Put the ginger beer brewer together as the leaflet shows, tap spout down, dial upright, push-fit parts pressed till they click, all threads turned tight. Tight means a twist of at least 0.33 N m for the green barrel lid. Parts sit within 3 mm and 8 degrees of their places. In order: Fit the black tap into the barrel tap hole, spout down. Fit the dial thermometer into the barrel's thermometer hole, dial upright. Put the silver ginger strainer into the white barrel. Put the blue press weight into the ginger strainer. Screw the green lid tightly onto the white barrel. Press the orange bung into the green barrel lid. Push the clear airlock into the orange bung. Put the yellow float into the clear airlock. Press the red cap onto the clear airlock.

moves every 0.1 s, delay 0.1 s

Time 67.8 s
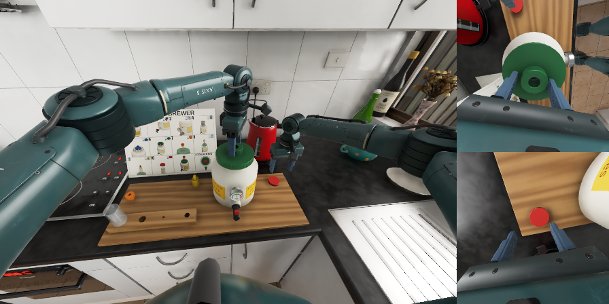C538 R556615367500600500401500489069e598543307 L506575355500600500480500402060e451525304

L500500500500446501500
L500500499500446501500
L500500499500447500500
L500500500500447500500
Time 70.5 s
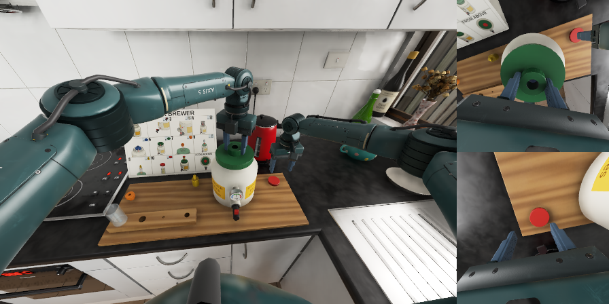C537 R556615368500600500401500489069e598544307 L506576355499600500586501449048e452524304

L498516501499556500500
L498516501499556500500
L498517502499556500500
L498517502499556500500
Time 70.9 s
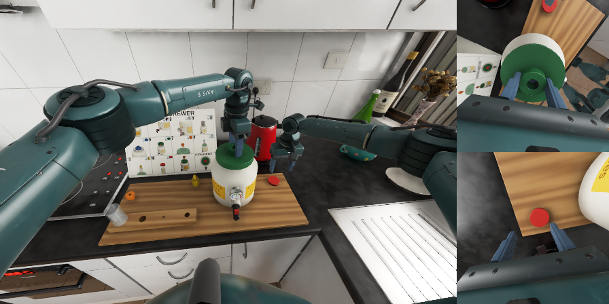C537 R556615368500600500401500489069e598544308 L507577355500600501522501402048e451525305

L498517502499555500500
L498517503499555500500
L499517503499556500500
L499517503499556500500
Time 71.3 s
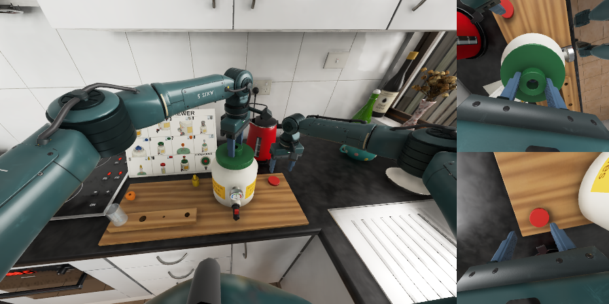C537 R556615368500600500401500489069e598544308 L507577355500600501444501417048e451527305

L499517503499553500500
L499517503499544500500
L500517503499533500500
L500517503499527500500
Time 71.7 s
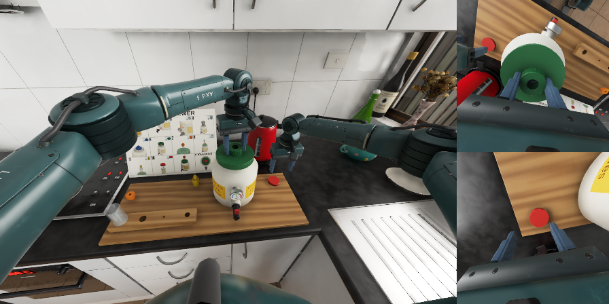C537 R556615368500600501401500489069e598544308 L507577355501600501403501476048e451528305

L500517503499525501500
L500517503499525501500
L500517503499525500500
L500517502499520500500
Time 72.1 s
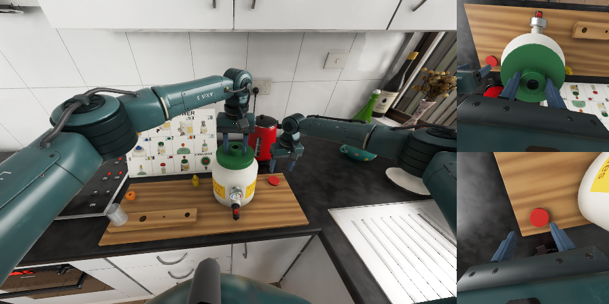C537 R556615368500600500401500489069e598544308 L507577355501600501401501513048e451529305

L500517502499514501500
L500502503500495500500
hold
L500502502
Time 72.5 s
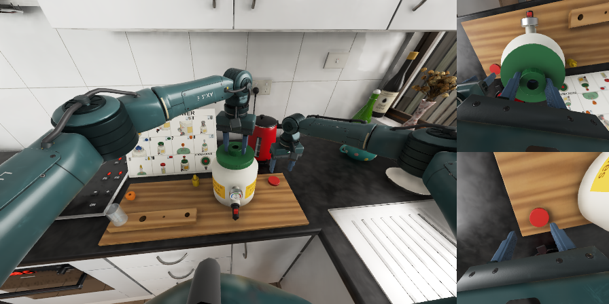C537 R556615368500600500401500489069e598543308 L507577355501600501403501526048e451529305

hold
hold
L500500500
hold
hold
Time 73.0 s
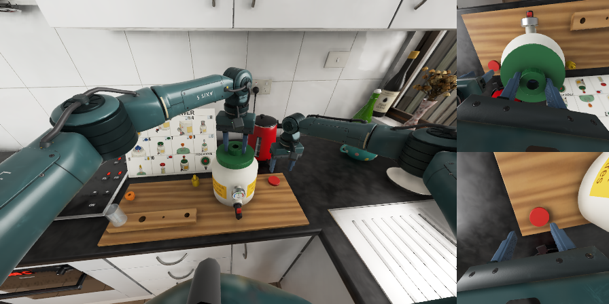C538 R556615367500600500401500489069e598543307 L507577355501600501402501522048e451528304

hold
L500500500500500500514
hold
hold
hold
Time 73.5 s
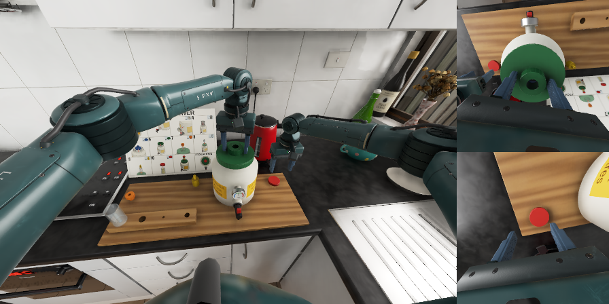C538 R556615368500600500401500489069e598543307 L507577355501600501402501522062e451528304

L500496500
L500484500
L495475499500500500486
L480479497500499500500
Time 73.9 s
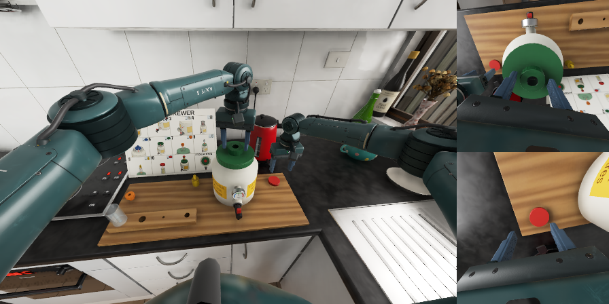C538 R556615367500600500401500489069e598543307 L506572355501600501402501522062e451527304

L463489496499497500500
L452504496499495500500
L448515495500495500500
L447520494500495500500
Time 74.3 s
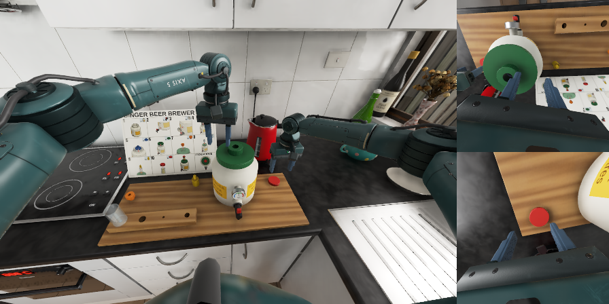C538 R556615367500600500401500489069e598543307 L490570353501600500401501517048e437524304

L448520493499495500500
L447520494499495500500
L447520494499496501500
L447520494500496501500
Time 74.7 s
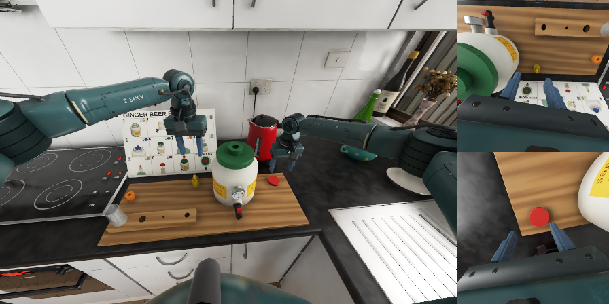C538 R556615367500600500401500489069e598543307 L467578351501600500400501510048e415529300

L447520494500495500500
L448518494499495500500
L448519494499495500500
L447519495500495500500e471507478
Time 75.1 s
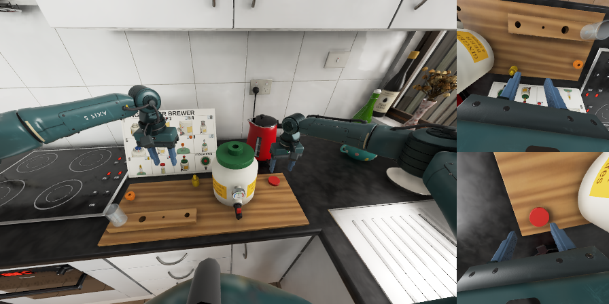C538 R556615367500600500401500489069e598543307 L445587348501600500400501503048e399533291

L447520494500495501500e474506478
L447519494500495501500e476506477
L448520494500496500500
L448521495500495500500
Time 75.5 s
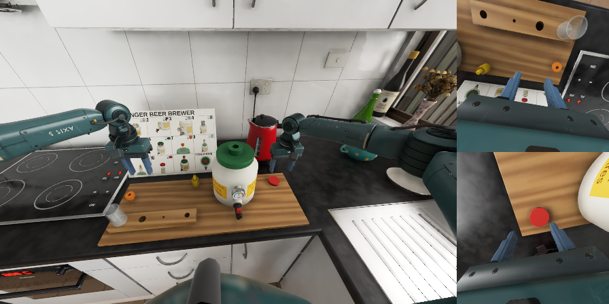C538 R556615367500600500401500489069e598543307 L422595346500600500400500495048e387536282

L453522495500496500500
L469524496500497500500
L483524498
L494518500
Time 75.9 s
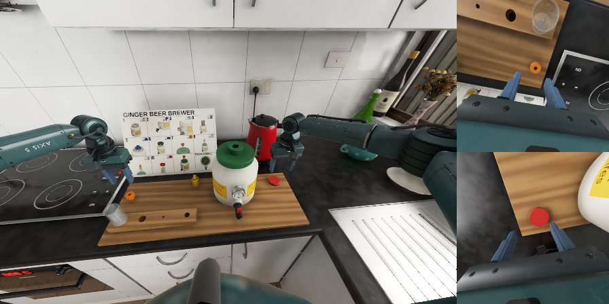C538 R556615368500600500401500489069e598543307 L405605344501600500401501490048e381541274

L498510500
L500504500
hold
hold
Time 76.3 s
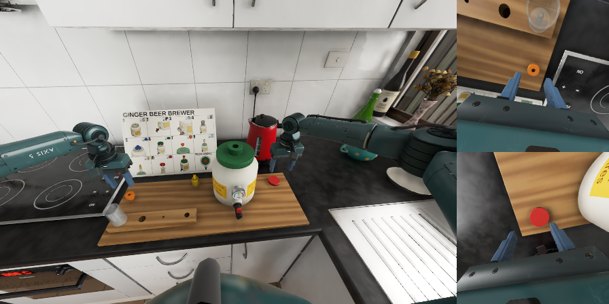C538 R556615368500600500401500489069e598543307 L404609344501600500401501490048e380543274

L499512500500500501500
L498524501
L498532501
L499532501
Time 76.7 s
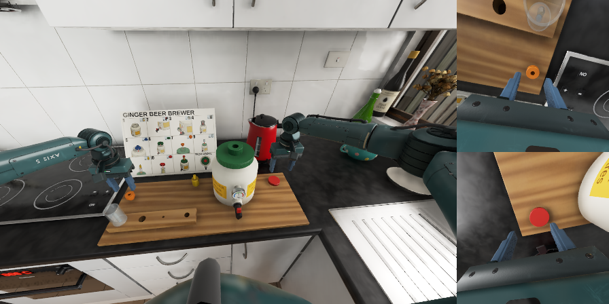C538 R556615367500600500401500489069e598543307 L404615344500600500401500490048e381545274

L499525500
L499515500
L500506500
hold
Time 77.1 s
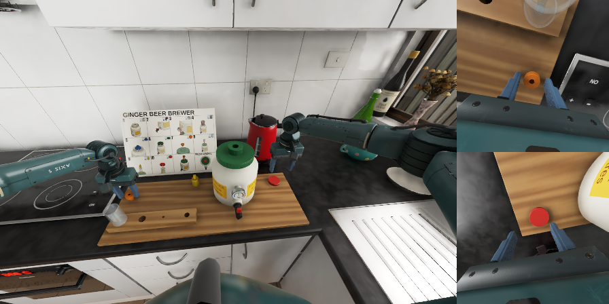C538 R556615367500600500401500489069e598543307 L403625344500600500401500490048e382549275

hold
L500500500500500500467
hold
hold
hold
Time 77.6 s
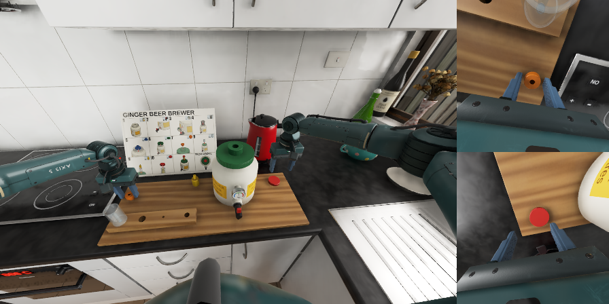C538 R556615367500600500401500489069e598543307 L403625345500600500401500490038e382549275

hold
hold
L500498500
L502487500
L505474501
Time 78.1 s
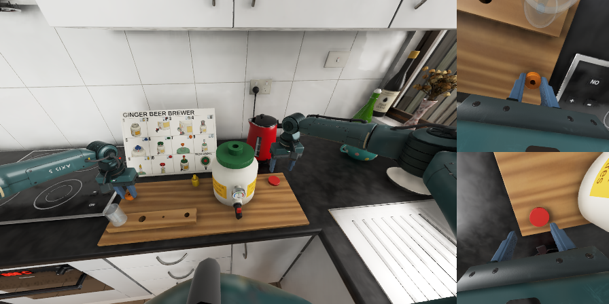C538 R556615367500600500401500489069e598543307 L403625344500600500401500490029e382549275

L516465502
L528462503e505483508
L538465505e510482514
L543469506
